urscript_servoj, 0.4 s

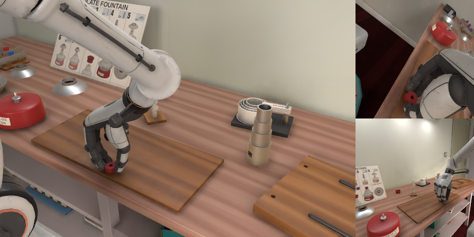R joints 13 -4 135 18 77 -147, 379 55 34, 0 0 -100, 0 100 0, 22, tips 21 43 176, 34 86 178, 9 86 178, -14 57 93, -30 56 84. Torso joints 388. Base. Camera -107 -448 553, 73 46 -50, 53 -85 0
servoj([0.2252, -0.0723, 2.3542, 0.3192, 1.3455, -2.5679])
rq_move(213)
set_thumb([0.021, 0.043, 0.176])
set_index([0.034, 0.086, 0.178])
set_middle([0.009, 0.086, 0.178])
set_ring([-0.014, 0.057, 0.093])
set_little([-0.030, 0.056, 0.084])
set_torso([0.388])
set_base([0.000, 0.000, 0.0000])

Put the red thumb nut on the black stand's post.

servoj([0.2252, -0.1029, 2.3374, 0.2898, 1.3910, -2.5511])
rq_move(243)
set_thumb([0.022, 0.056, 0.173])
set_index([0.032, 0.080, 0.176])
set_middle([0.009, 0.080, 0.176])
set_ring([-0.015, 0.057, 0.086])
set_little([-0.029, 0.057, 0.078])
